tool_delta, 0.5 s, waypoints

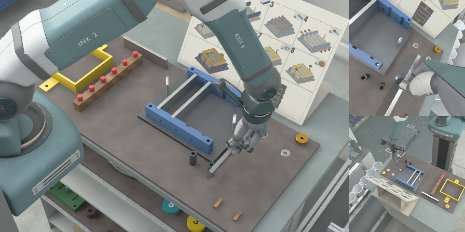R 140 987 764, -46 80 -39, 61 60 51, 0, tips 45 57 112, 21 44 113, 6 40 64. Base. Camera 1079, 0 74 67, 100 0 0

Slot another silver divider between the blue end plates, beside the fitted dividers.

R571500443503500499500t485509498i499493495m500500500 B500500500
